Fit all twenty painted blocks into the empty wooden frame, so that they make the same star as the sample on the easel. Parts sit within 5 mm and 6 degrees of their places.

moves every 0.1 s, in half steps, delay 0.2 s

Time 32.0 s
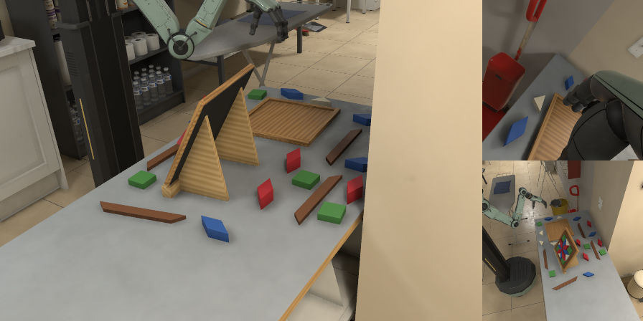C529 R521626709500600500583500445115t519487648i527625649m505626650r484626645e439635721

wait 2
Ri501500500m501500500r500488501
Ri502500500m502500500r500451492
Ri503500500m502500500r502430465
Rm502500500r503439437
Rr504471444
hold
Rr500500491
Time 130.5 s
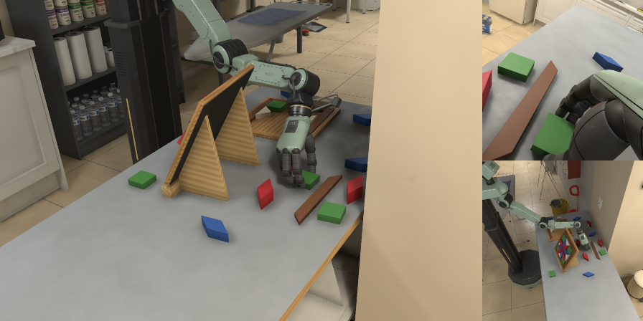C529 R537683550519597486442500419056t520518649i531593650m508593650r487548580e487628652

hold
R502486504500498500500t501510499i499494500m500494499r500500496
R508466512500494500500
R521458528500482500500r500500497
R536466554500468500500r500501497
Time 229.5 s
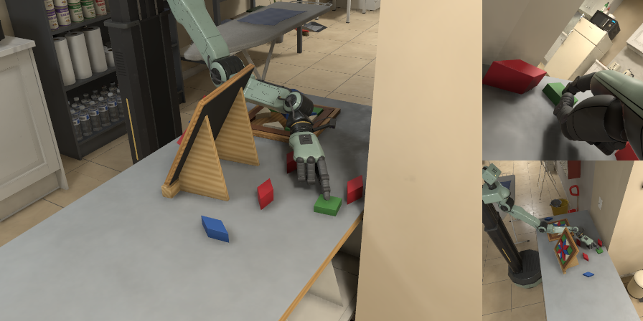C529 R543690540502593463503463407000t541593613i537636643m507548577r486545571e483644657

R500514550i499484505
R503514549i498484505
R504514545
R502516538i498484505
R501516530i499484505
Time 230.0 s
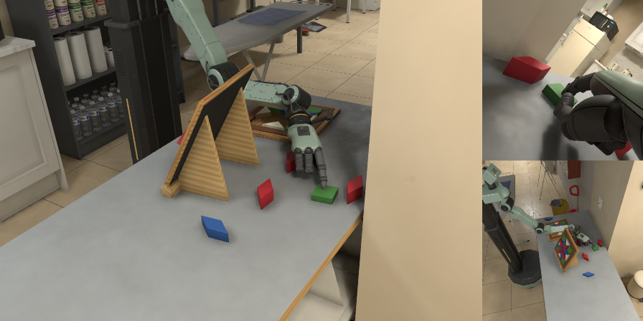C529 R543689553502593463503463407000t541593613i537634644m507548577r486545571e480653666

R502514523
R501502514i499483505
R501484508
R500452503i499486504
R500420500i499490502
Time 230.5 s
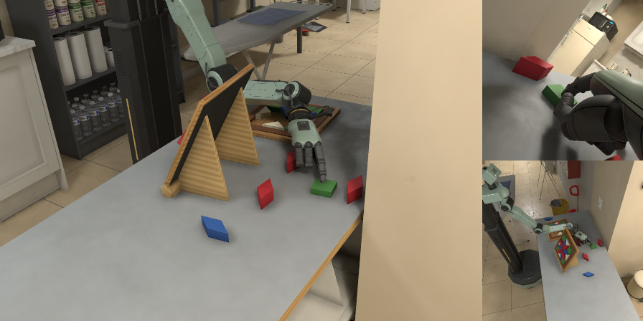C529 R544689559501593463503463407000t541593613i537631645m507548577r486545571e479656671

R500404500i501507499
R499414502i501513497
R502448501i501513496
Ri501507497
R500500500
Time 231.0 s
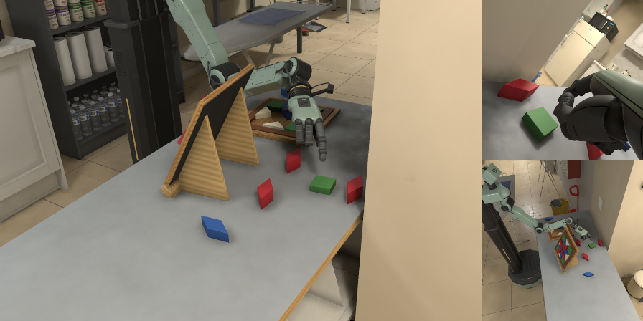C529 R544669560501594465503465406000t541593613i536624648m507548577r486545571e482653668

Ri500502499
Ri500501500
hold
hold
R500498500
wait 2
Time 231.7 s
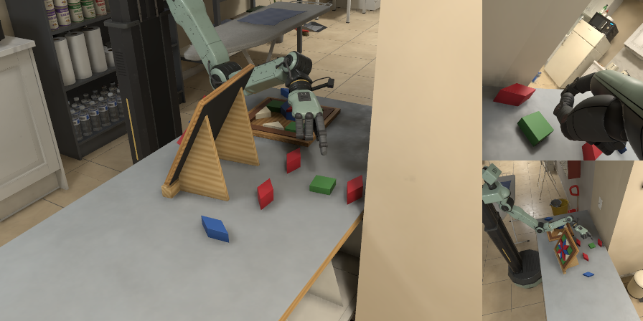C529 R544667560501594466503466406000t541593613i537632645m507548577r486545571e482652667

hold
Rt500498503m500500501
Rt498482518i498498501m499498514
Rt491445537i496496503m499513548r500501503
Rt486413533i494492504m500550567r500502505
Rt483416517i495494503m501576555r500501506
Rt485443500i497497501m502565525r500502505
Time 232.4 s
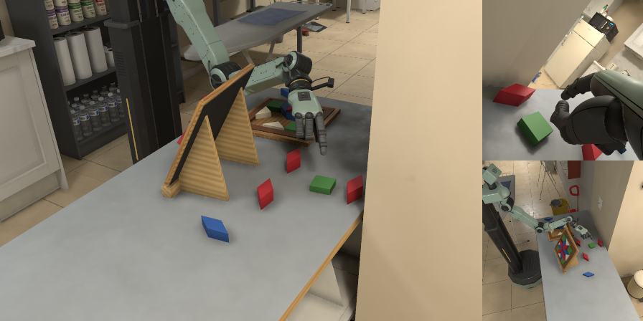C529 R544667560501594466503466406000t540576632i535630646m507546595r486545571e482652667

Rt491473496m501535504r500502504
Rt496489497m501512499
Rm500504500
R501498496503504497500t499503501i500494501m500496500
R504488480509512492500t499507501i500490501m500491500
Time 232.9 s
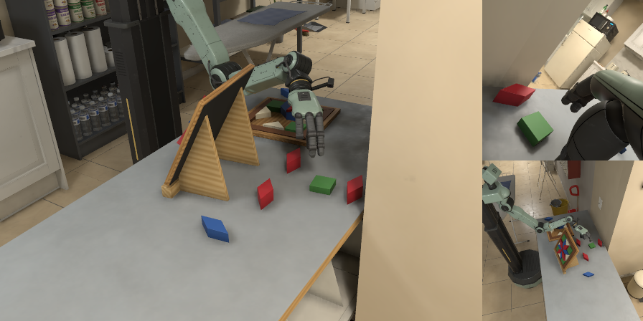C529 R544667560501594466503466406115t520488648i530625649m508624650r486548579e482652667

R507482464517522486500t500511501i500488501m500488500
R509486450524532481500t500511500i500489500m500489500
R509494442527536478500t500511500i500490500m500489500
R510506445525534474500t500510500i500490500m500489500
R507518451519532474500t500505500i501496500m500495500
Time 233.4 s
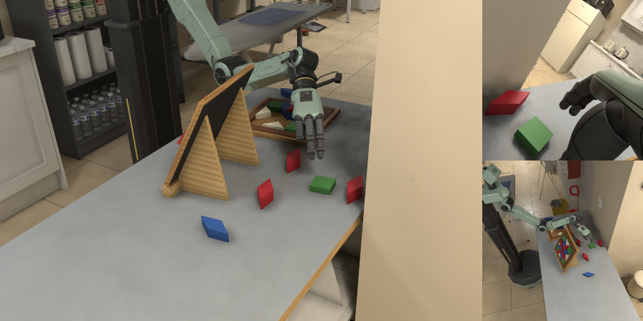C529 R545665553506597477485478404095t520498649i530612650m508613650r486549580e488642658

R504534464512524479500t500504500i500496500m500496500
R504544477506516487500t499500500i501500500m500499500
R501532490502508494500t500503500i500498500m500498500r500500499
R501510498t500500499i500499500r500500501
Rt500499500i499500500r500500501
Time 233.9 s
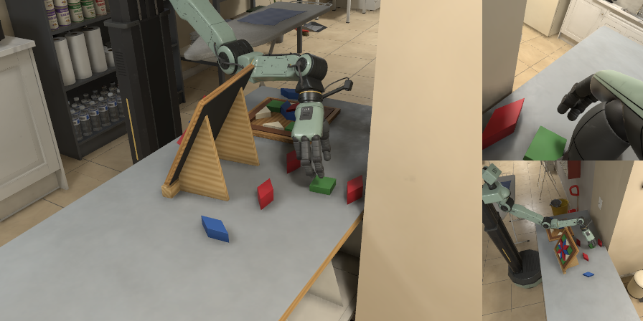C529 R548671542521597490458500409076t520507649i531603650m508603650r486549580e492626645

R500500500t500504500i500498500m500497500r500500499
Rt500502500i500499500m500499500r500500499
R500504500i501500500m500501500r500499500
R502522501i500501500m500501500r500500501
R502544501m500501500
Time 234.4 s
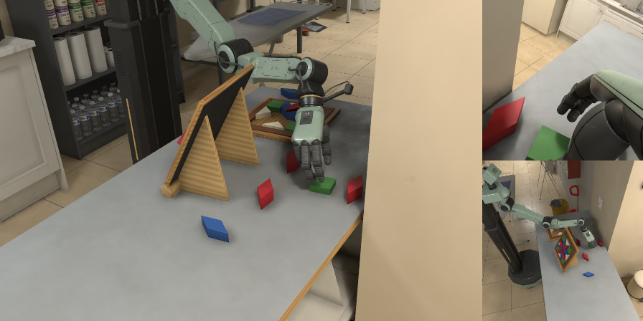C529 R548673542522597489457500410071t520510649i531601650m508601650r486549579e492626645

R500546500
R500534500
R500520500
R500512500
hold
